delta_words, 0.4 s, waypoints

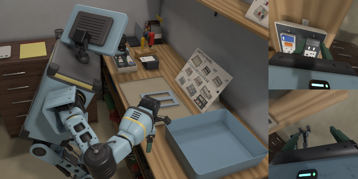R 88 833 749, 0 100 0, 13 0 -99, 110. L -66 954 1674, -1 100 1, -96 0 -29, 51. Base. Camera 1027, 2 59 81, 100 -4 0

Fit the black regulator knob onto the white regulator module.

R right 0 L right 19 up 40 near 33 cw 6 close 8
